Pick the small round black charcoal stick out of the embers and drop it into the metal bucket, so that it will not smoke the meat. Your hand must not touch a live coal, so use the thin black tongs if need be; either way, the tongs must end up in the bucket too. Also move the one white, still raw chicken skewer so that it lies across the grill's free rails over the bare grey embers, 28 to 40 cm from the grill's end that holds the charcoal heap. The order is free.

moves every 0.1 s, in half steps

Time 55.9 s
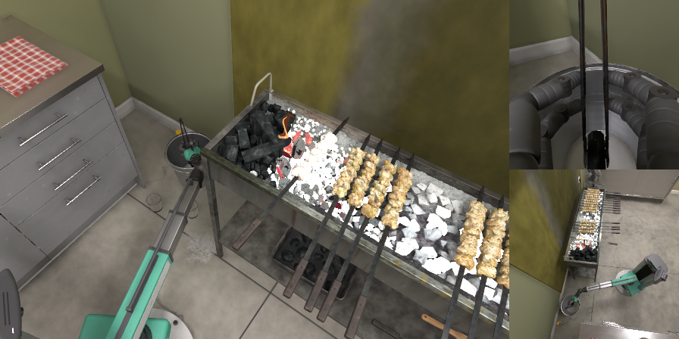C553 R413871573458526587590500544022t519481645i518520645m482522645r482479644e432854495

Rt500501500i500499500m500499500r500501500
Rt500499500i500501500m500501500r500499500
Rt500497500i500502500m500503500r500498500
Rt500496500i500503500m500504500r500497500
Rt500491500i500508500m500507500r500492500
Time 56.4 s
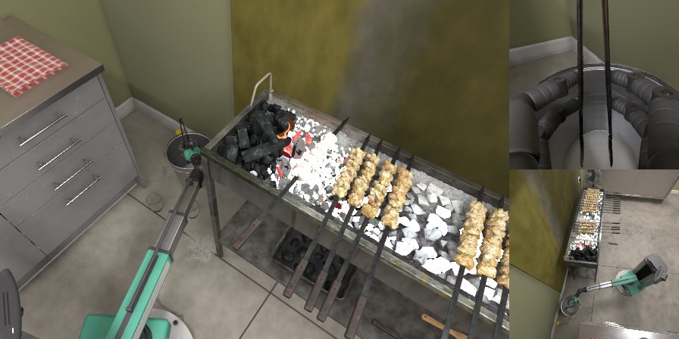C553 R413871573458526587590500544031t519477646i518524646m482527646r482475645e432854495

Rt500480500i500518500m500517500r500481501
Rt500470499i500529499m500527499r500471500
Rt500472500i500529500m500533498r500465498
Rt500475501i500526501m500527500r500472500
Rt500487501i500517500m500515500r500486500
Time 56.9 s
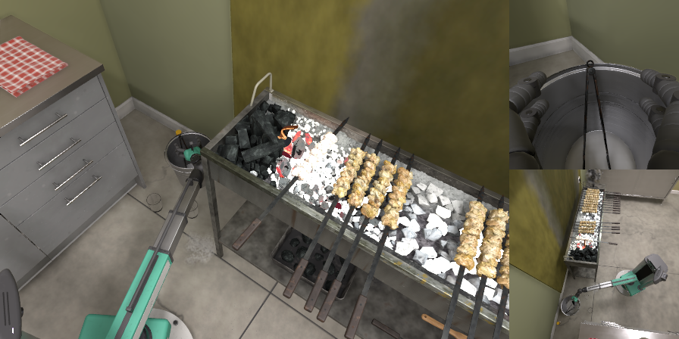C553 R413871573458526587590500544111t519436647i518563647m482567646r482432646e432854495

Rt500491500i500509500r500497501
Rm500500501
Rt500499500
hold
hold
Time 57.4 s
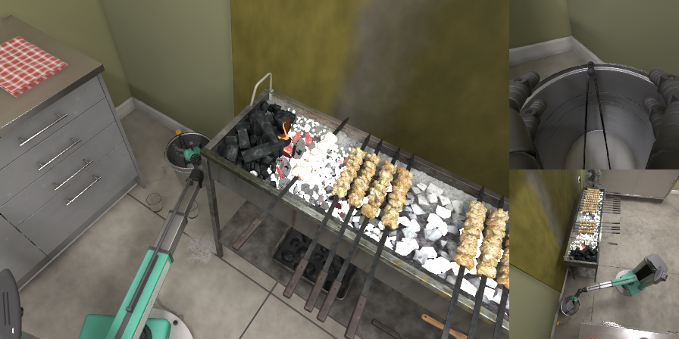C553 R413871573458526587590500544120t519432646i518568646m482568647r482432646e432854495

hold
hold
R500496500
R500486500e500488498
R500474500e500474498
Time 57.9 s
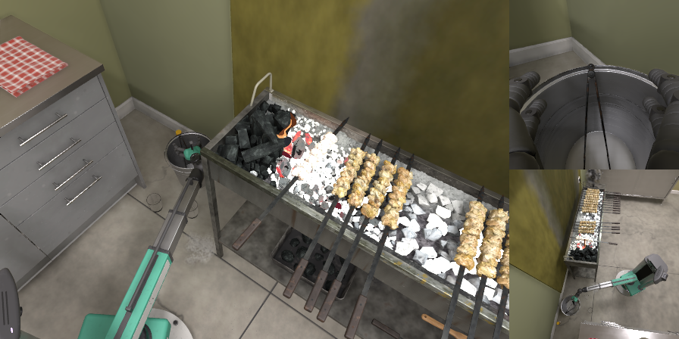C553 R413869573458526587590500544120t519432647i518568646m482568647r482432646e432853495

R500460500e500464498
R500448500e500456498
R500442500e499456496
R500446500e500456498
R500448500e500456498
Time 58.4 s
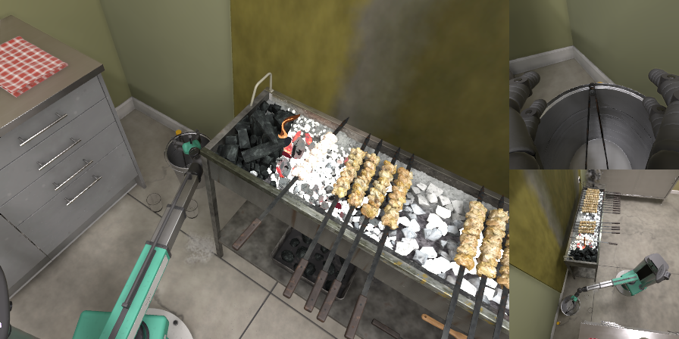C553 R413855573458525587590500544120t519432647i518568646m482568647r482432646e432841495

R500452500e500458498
R500454500e500458498
R500452500e500456498
R500450500e500458498
R500452500e500456498
